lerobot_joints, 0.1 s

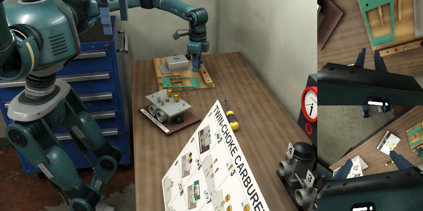R joints 148 31 -116 92 -42 98 -127, 389 -148 411, 0 0 -100, 0 100 0, 110. L joints 94 36 -99 76 -86 85 -150, 554 225 111, -1 1 -100, 16 99 1, 26. Torso joints 418. Base. Camera 738 -925 674, -25 80 -54, 96 26 -5
{"right_j1.pos": 148.2, "right_j2.pos": 31.5, "right_j3.pos": -115.6, "right_j4.pos": 92.5, "right_j5.pos": -42.3, "right_j6.pos": 98.1, "right_j7.pos": -127.0, "right_grip.pos": 100, "left_j1.pos": 93.5, "left_j2.pos": 36.3, "left_j3.pos": -98.6, "left_j4.pos": 75.8, "left_j5.pos": -85.8, "left_j6.pos": 85.0, "left_j7.pos": -149.9, "left_grip.pos": 23, "t1.pos": 418.4, "forward.pos": 0.0, "left.pos": 0.0, "turn_left.pos": 0.0}

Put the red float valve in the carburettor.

{"right_j1.pos": 148.3, "right_j2.pos": 31.4, "right_j3.pos": -115.5, "right_j4.pos": 92.2, "right_j5.pos": -42.2, "right_j6.pos": 98.3, "right_j7.pos": -127.0, "right_grip.pos": 100, "left_j1.pos": 93.5, "left_j2.pos": 39.9, "left_j3.pos": -100.8, "left_j4.pos": 71.6, "left_j5.pos": -84.9, "left_j6.pos": 83.4, "left_j7.pos": -149.0, "left_grip.pos": 23, "t1.pos": 417.1, "forward.pos": -0.2, "left.pos": 0.2, "turn_left.pos": 0.0}
